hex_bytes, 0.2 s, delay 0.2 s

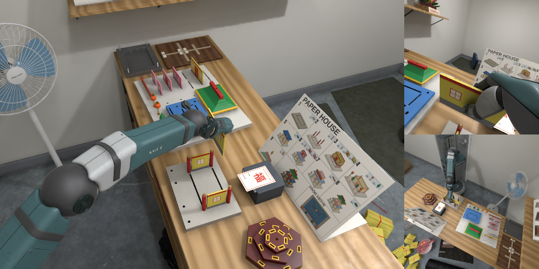R 57 728 714, -14 90 42, 94 -1 33, 3, tips 15 38 124, 23 55 125, 7 56 125. Base. Camera 928, 1 72 70, 100 -1 0

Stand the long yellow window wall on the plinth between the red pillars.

800800800800800800FFF80080080080080080080080080063E8017EB
